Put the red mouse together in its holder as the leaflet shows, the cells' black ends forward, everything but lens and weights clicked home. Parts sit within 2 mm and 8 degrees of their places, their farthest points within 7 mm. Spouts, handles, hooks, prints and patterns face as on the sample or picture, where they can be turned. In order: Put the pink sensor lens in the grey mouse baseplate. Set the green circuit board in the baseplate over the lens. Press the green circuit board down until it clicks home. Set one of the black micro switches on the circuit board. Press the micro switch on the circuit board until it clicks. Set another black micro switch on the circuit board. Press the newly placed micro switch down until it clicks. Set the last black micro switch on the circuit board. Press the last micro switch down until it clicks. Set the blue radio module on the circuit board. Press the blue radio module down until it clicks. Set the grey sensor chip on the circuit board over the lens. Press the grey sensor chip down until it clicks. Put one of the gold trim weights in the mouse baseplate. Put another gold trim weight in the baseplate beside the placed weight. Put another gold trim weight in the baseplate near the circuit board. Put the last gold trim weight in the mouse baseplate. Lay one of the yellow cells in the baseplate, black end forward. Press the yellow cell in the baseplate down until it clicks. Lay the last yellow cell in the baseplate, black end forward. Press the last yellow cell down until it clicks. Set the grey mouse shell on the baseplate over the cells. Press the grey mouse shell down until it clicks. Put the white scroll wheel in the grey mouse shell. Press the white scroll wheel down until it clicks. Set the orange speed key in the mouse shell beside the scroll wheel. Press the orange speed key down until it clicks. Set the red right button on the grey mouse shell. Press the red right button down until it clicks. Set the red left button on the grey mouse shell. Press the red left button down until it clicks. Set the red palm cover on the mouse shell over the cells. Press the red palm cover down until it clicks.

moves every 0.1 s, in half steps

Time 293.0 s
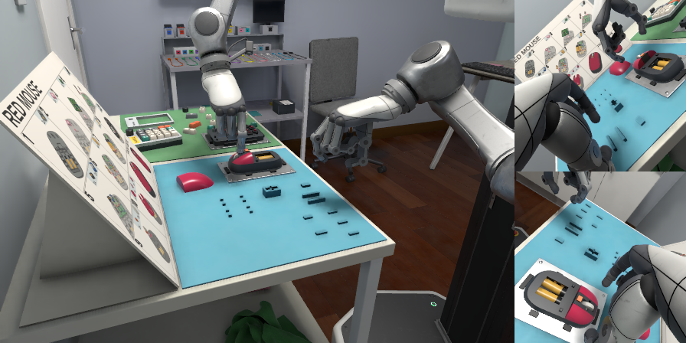C526 R487572437504599516528514405042t513513628i515597632m507547580r489543571e508457503 L536572408477597492597524509020t515475623i517424623m507453580r489456571e591549330

R440486468482494503500i501495499 L519506483e534500489
R437514466480494502500 Le514500496
R447534472483496502500i500499500
R464544479486496504500
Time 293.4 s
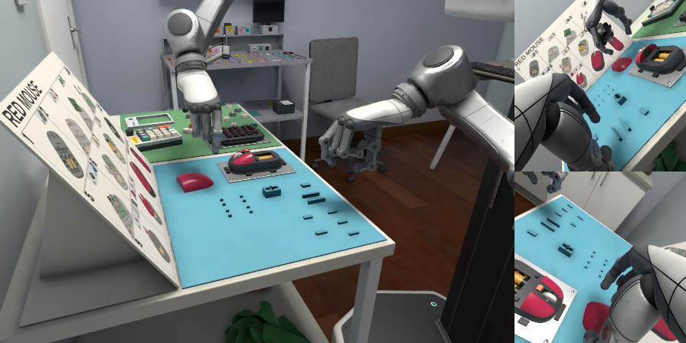C526 R473572429502600503532502405040t513512629i516590631m507547580r489543571e508469500 L540573404475596490596526508020t515475623i517424623m507453580r489456571e596549328

R478542485
R489532491496500502500
R496518495496500502500
R501508498
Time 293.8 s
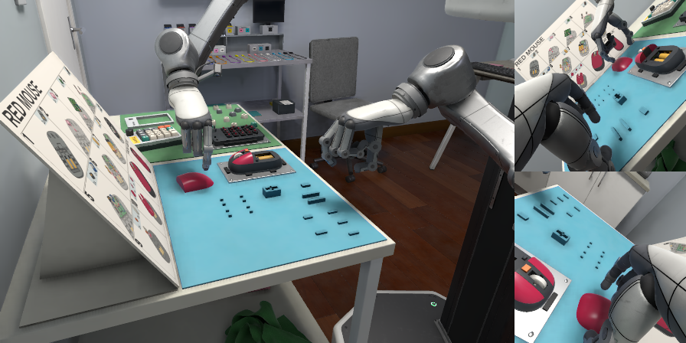C526 R470579427501600498533498406040t513512629i516589631m507547580r489543571e510479496 L540573404475596490596526508020t515475623i517424623m507453580r489456571e596549328

R502502501
hold
hold
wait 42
R501498498 L500498500
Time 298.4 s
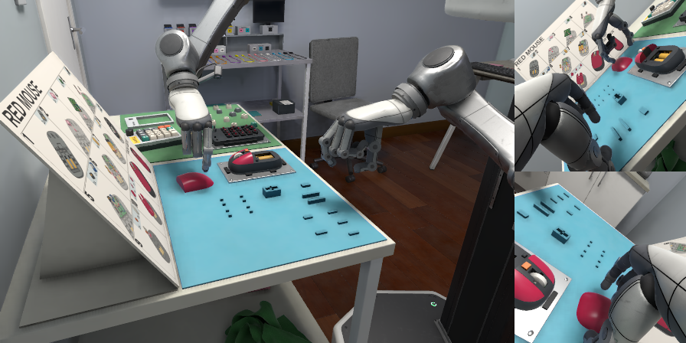C526 R470579427500600498533498406040t513512629i516589631m507547580r489543571e510479497 L540573404475596490596526508020t515475623i517424623m507453580r489456571e596549328

R494496487500494500500 L486496504501502498500
R486496476500488500500 L470494508505506496500
R482498471502486501500 L449496512509512492500
R484502472502486501500 L435500516512514491500e444484486
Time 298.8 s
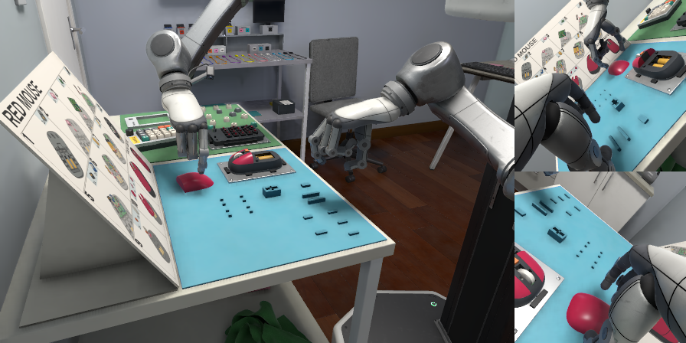C526 R467579422501600498540498408040t513512629i516589631m507547580r489543571e510482489 L534573406478597494597522504020t515475623i517424623m507453580r489456571e591548327

R491500483 L445502515509512492500e449484489
R499498495500498500500 L464502510506508494500e467488493
L484500507504504498500e484492495
hold
